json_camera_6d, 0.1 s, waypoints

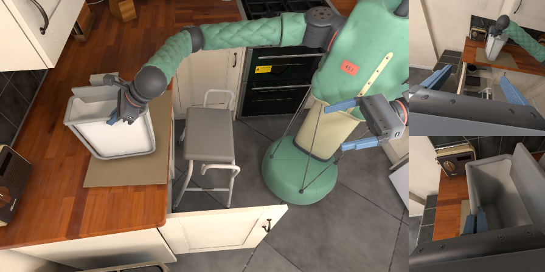R -297 -51 751, -73 46 51, -16 -83 53, 3. L 337 -24 598, -93 23 28, -2 -79 61, 110. Camera 1731, -1 -58 -81
{"right": {"position": [-0.297, -0.051, 0.751], "rotation": [-0.669, -0.305, -0.678, -0.159, -0.832, 0.531], "gripper": 0.003}, "left": {"position": [0.337, -0.024, 0.598], "rotation": [-0.363, -0.561, -0.744, -0.017, -0.795, 0.607], "gripper": 0.110}}

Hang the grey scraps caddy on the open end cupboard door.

{"right": {"position": [-0.297, -0.051, 0.751], "rotation": [-0.666, -0.306, -0.680, -0.161, -0.831, 0.532], "gripper": 0.000}, "left": {"position": [0.337, -0.023, 0.597], "rotation": [-0.362, -0.561, -0.745, -0.017, -0.795, 0.607], "gripper": 0.110}}
